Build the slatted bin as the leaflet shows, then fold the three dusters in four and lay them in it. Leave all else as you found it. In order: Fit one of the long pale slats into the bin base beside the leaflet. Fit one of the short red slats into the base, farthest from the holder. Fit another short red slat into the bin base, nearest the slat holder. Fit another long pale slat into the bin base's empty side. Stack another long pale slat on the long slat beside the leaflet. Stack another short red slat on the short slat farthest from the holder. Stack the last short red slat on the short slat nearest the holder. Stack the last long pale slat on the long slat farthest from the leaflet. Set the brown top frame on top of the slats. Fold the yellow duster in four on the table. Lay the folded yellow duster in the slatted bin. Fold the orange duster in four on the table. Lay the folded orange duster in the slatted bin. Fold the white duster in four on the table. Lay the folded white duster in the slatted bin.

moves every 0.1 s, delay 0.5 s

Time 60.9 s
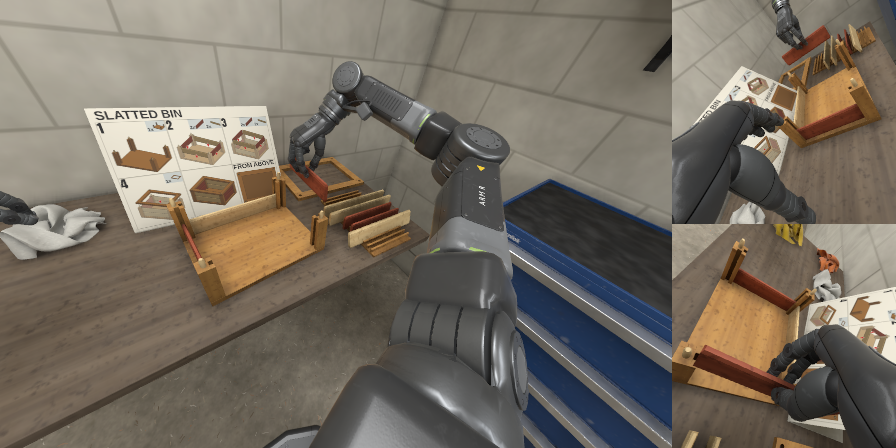C541 R487572385500600501413501451002t513537624i526553624m504556625r490543556l478542551e560535347 L393566300520594529446535423096t515512623i521394624m504394625r487393622l472396602e391568207 E446536

R501506498t508535482i498483492
hold
hold
hold
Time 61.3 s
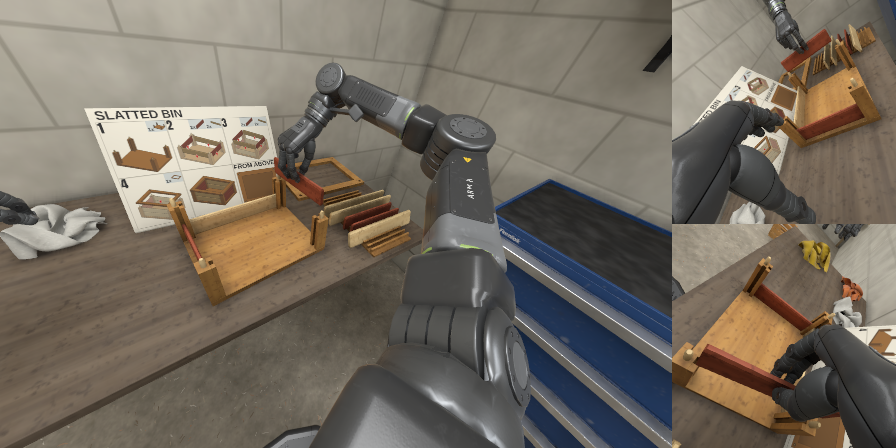C541 R483576381500600501423501436003t512537624i523554625m504556625r490543556l478542551e556535349 L393566300520594529446535423096t515512623i521394624m504394625r487393622l472396602e391568207 E446536

hold
R501499499499501500500
R502500499498501500500
R502501498498501501500
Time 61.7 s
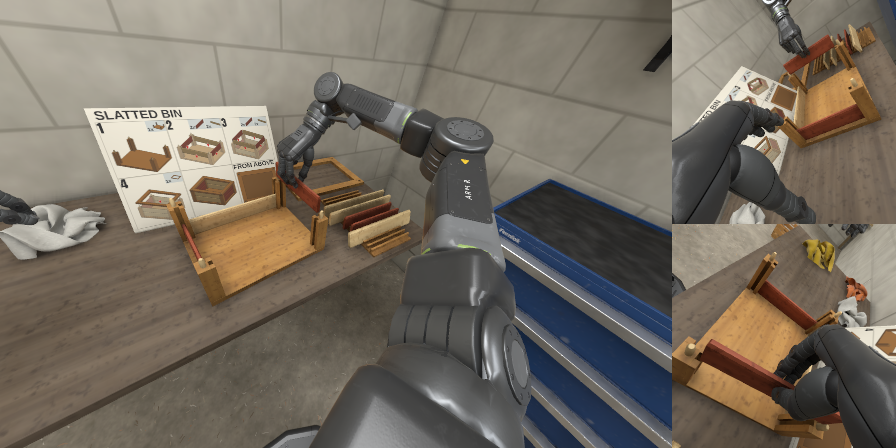C541 R483579381501600501423501436003t513537624i520555625m504555625r490543556l478542551e557535349 L393566300520594529446535423096t515512623i521394624m504394625r487393622l472396602e391568207 E446536

R501500498498501501500
R501500498499502500500
R501500498499502500500t505535482i500483492m501485492
R502501498499501500500
